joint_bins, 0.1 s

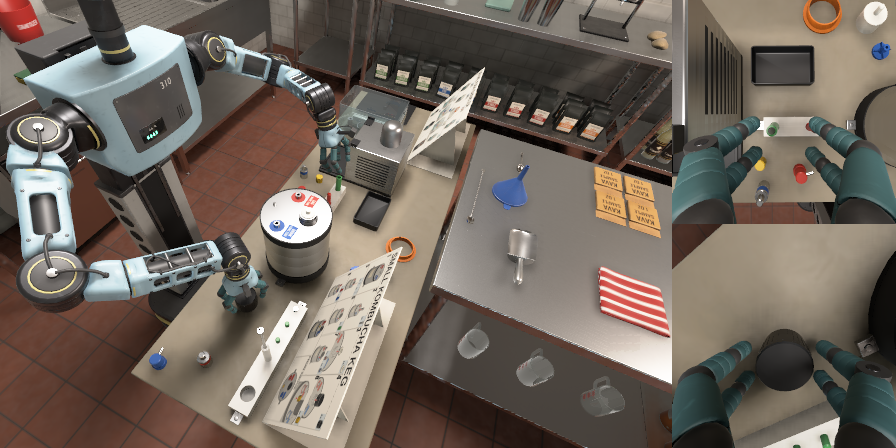R joints 64 47 -93 103 68 -73 0, 426 -183 820, -1 0 -100, 52 86 0, 66, tips 19 -41 131, 19 41 131, -19 41 131, -19 -41 131. L joints 21 59 -24 119 -127 88 -54, 476 301 953, 34 0 -94, -1 -100 0, 50, tips 19 33 131, 19 -32 131, -19 -32 131, -19 32 131. Torso joints 742. Base. Camera 780 -489 1682, -22 59 -78, 90 42 7

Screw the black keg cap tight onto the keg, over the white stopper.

128 128 128 128 128 128 128 150 128 128 128 128 128 128 128 128 128 128 128 128 128 128 128 128 128 128 128 113 128 128 128 128 128 128 128 128 128 128 128 128 128 128 128 128
